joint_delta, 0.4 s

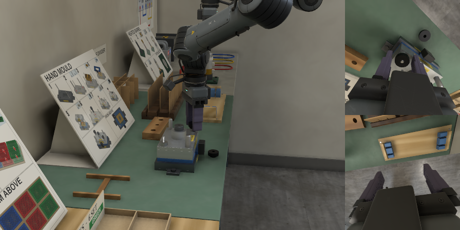R joints -30 7 -12 133 1 -103 12, 250 -200 284, 0 0 -100, 0 -100 0, 94. L joints 6 37 -52 94 -52 -55 -51, 264 197 90, 0 0 -100, -43 90 0, 46. Torso joints 727. Base. Camera 148 1473 536, 13 -94 -31, -99 -14 1

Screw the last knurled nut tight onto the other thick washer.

L464575491605483501484508 B500500500
